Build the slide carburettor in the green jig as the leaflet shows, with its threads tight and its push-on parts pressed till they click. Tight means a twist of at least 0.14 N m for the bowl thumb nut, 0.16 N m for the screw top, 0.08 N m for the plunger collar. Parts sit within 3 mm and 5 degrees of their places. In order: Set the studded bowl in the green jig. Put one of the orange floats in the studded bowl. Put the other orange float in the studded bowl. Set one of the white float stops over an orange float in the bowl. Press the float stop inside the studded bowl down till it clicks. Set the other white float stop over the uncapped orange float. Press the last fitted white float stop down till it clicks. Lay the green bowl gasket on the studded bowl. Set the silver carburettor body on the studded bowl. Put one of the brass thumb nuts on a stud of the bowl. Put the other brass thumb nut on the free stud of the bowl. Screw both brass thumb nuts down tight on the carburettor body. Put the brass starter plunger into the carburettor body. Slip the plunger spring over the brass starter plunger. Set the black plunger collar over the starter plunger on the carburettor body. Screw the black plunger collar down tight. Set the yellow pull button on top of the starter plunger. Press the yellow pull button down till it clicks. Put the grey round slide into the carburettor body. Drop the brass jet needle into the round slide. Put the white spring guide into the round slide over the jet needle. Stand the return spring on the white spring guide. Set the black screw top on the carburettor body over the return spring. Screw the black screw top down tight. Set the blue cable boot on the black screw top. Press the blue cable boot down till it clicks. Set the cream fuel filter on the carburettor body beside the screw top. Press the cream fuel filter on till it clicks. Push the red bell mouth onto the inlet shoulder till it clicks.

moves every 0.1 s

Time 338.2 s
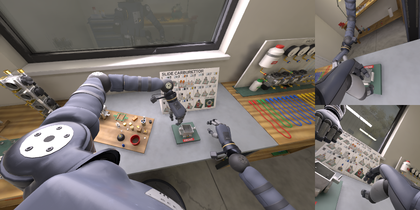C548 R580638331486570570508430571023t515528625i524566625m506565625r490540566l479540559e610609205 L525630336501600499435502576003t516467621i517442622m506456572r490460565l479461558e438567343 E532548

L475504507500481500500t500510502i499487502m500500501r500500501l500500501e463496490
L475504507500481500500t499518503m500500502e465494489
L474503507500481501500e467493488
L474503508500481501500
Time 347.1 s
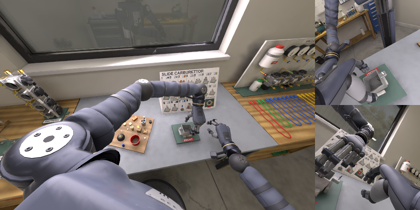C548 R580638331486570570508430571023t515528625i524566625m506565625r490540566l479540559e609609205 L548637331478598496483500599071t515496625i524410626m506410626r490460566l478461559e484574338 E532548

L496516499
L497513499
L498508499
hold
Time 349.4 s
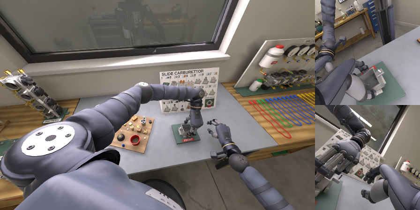C548 R580638331486570570508430571023t515528625i524566625m506565625r490540566l479540559e609609205 L547643330478598496483500599050t515487624i524421625m507421625r490460561l479460555e484577337 E532548

hold
L499499500r500499497l500499498
L500495500
L501491500500500498500
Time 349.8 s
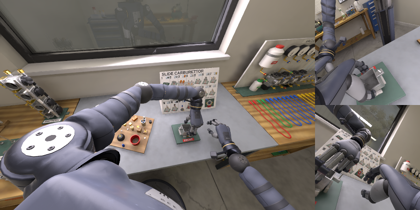C548 R580638331486570570508430571023t515528625i524566625m506565625r490540566l479540559e609609205 L546642330478598496483500599050t515487624i524421625m506422625r490459558l479460553e484576338 E532548

L500491500501500494500t502478496r500499499l500499498
L497494500502500491500
L496496500502500489500
L496497499502500488500m500512497r499499499
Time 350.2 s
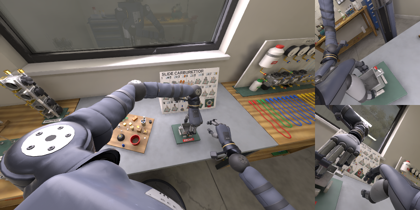C548 R580638331486570570508430571023t515528625i524566625m506565625r490540566l479540559e610609205 L546639330492600499484500599050t516487624i524422625m506422625r490458557l478459551e476576340 E532548

L497498499501500491500
L498498499501500494500
L499499500500500497500
L500499500
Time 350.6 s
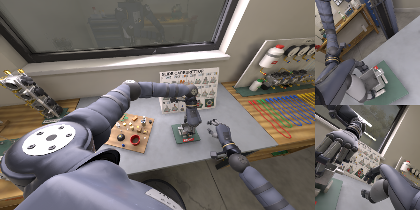C548 R580638331486570570508430571023t515528625i524566625m506565625r490540566l479540559e610609205 L546639330500600500484500599050t516487624i524422625m506422625r490458556l478459551e470576341 E532548

L500499500
hold
hold
L500501499500501500500
L500503499
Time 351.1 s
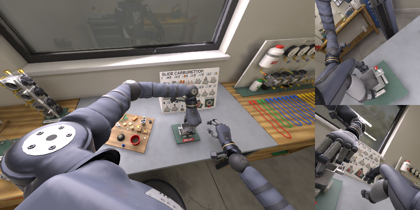C548 R580638331486570570508430571023t515528625i524566625m506565625r490540566l479540559e610609205 L546639330500600500484500599050t516487624i524422625m506422625r490458556l478459551e470576341 E532548

L500505499500501500500
L500506500500501499500
L500506500e502500500
L500507499
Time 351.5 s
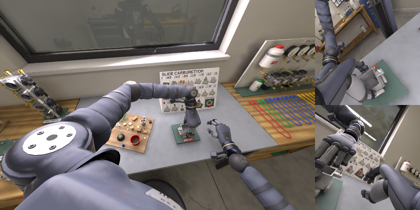C548 R580638331486570570508430571023t515528625i524566625m506565625r490540566l479540559e610609205 L546641330501600500485500599050t516487624i524422625m506422625r490458556l478459551e471577341 E532548

L500507499
L500507500
L500504500
hold
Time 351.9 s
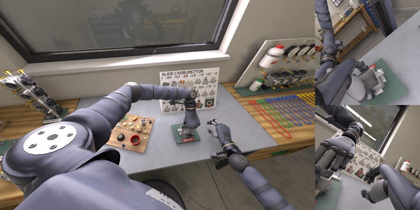C548 R580638331486570570508430571023t515528625i524566625m506565625r490540566l479540559e609609205 L546644330501600500485500599050t516487624i524422625m506422625r490458556l478459551e471578340 E532548

hold
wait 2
Lt500483498i500508499m500509498
Lt500494500i500503500m500503500
Lt500501500i500499500m500499500
